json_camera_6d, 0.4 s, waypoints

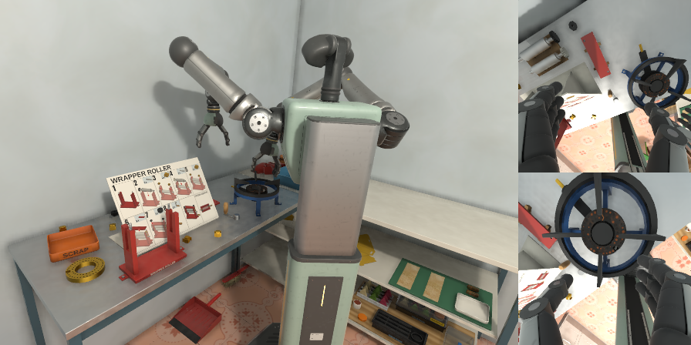R 25 -9 1400, -23 93 29, 96 16 25, 95, tips 0 -58 145, 23 55 147, 0 55 147, -23 55 147. L -220 -141 1364, -6 95 32, 93 -6 36, 122, tips 0 71 145, 23 -69 147, 0 -69 147, -23 -69 147. Base. Camera 655, 6 -94 -33
{"right": {"position": [0.025, -0.009, 1.400], "rotation": [-0.183, -0.333, 0.925, 0.956, 0.159, 0.247], "gripper": 0.095, "thumb": [0.000, -0.058, 0.145], "index": [0.023, 0.055, 0.147], "middle": [0.000, 0.055, 0.147], "ring": [-0.023, 0.055, 0.147]}, "left": {"position": [-0.220, -0.141, 1.364], "rotation": [-0.360, -0.319, 0.877, 0.931, -0.063, 0.360], "gripper": 0.122, "thumb": [0.000, 0.071, 0.145], "index": [0.023, -0.069, 0.147], "middle": [0.000, -0.069, 0.147], "ring": [-0.023, -0.069, 0.147]}, "base": [0.000, 0.000, 0.000]}

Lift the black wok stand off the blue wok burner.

{"right": {"position": [0.025, -0.009, 1.397], "rotation": [-0.183, -0.336, 0.924, 0.956, 0.158, 0.247], "gripper": 0.096, "thumb": [0.000, -0.058, 0.145], "index": [0.023, 0.056, 0.147], "middle": [0.000, 0.056, 0.147], "ring": [-0.023, 0.056, 0.147]}, "left": {"position": [-0.220, -0.141, 1.361], "rotation": [-0.360, -0.323, 0.875, 0.931, -0.065, 0.359], "gripper": 0.122, "thumb": [0.000, 0.071, 0.145], "index": [0.023, -0.069, 0.147], "middle": [0.000, -0.069, 0.147], "ring": [-0.023, -0.069, 0.147]}, "base": [0.046, -0.020, -0.081]}
